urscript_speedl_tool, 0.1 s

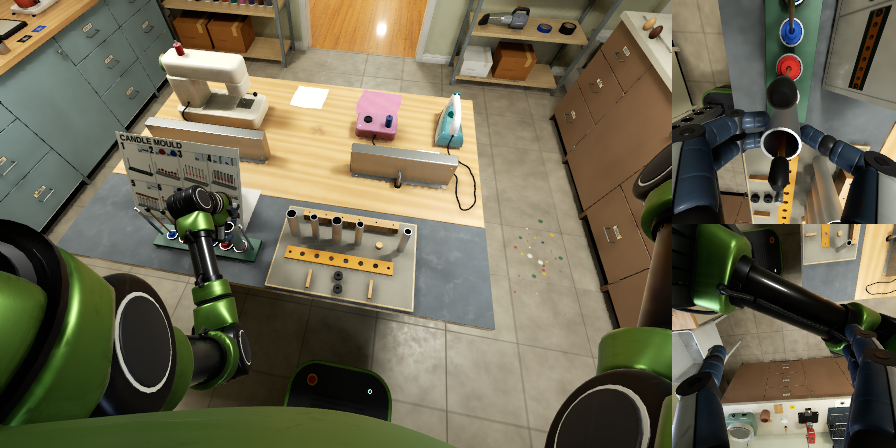R 373 182 66, 0 100 0, 18 0 98, 126, tips 0 -75 146, 12 74 147, -12 74 147. L -327 780 444, -1 100 -6, 23 6 97, 28, tips 0 23 129, 12 -22 131, -12 -22 131. Base. Head 10 59. Camera 1769, 0 86 52, 100 0 0

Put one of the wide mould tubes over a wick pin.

speedl(in_tool([0.000, 0.000, 0.000, 0.00, 0.00, 0.00]), a=5) # right
rq_move(0) # right
set_thumb([0.000, 0.000, 0.000]) # right
set_index([0.000, 0.000, 0.000]) # right
set_middle([0.000, 0.000, 0.000]) # right
speedl(in_tool([0.000, -0.004, -0.059, 0.00, 0.00, 0.00]), a=5) # left
rq_move(185) # left
set_thumb([0.000, 0.017, 0.001]) # left
set_index([0.000, -0.018, 0.001]) # left
set_middle([0.000, -0.018, 0.001]) # left
set_base([0.000, 0.000, 0.00])
set_head([0.00, 0.00])
